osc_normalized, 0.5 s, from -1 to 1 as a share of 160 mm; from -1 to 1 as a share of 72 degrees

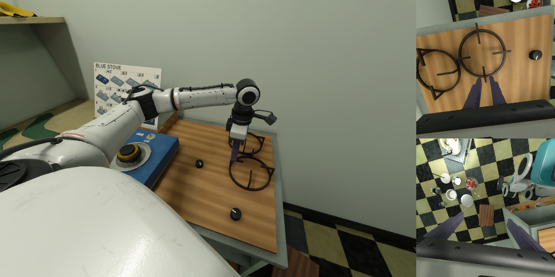R 220 -381 211, 0 0 -100, 0 100 0, 128. L 491 215 102, 0 0 -100, -93 -38 0, 24. Base. Head 40 41. Camera 134 54 519, 57 48 -66, 64 -76 0

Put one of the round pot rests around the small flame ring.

[0.000, 0.000, 0.000, 0.000, 0.000, 0.000, -1.00, 0.008, 0.002, -0.194, 0.000, 0.000, 0.000, 0.63, 0.000, 0.000, 0.000, 0.000, 0.000]
